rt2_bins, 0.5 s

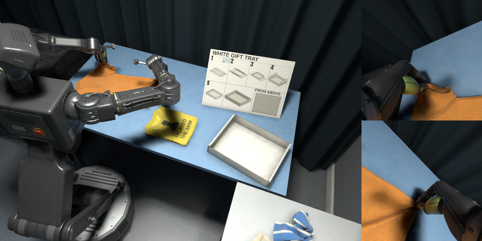R 572 -330 843, -1 0 -100, 100 1 -1, 0, tips 15 44 124, 22 50 125, 5 53 127, -12 47 121, -27 49 109. L 629 12 862, 3 2 -100, -96 -29 -4, 0, tips 15 -40 125, 22 -51 126, 4 -49 125, -12 -47 122, -28 -49 110. Base. Camera -549 -674 1892, 62 11 -78, 20 -98 1

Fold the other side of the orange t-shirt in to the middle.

0 132 128 124 128 128 128 255 128 128 128 128 128 128 128 128 128 128 128 128 128 128 128 143 129 118 127 127 116 255 128 128 128 128 128 128 128 128 128 128 128 128 128 128 128 128 128 128
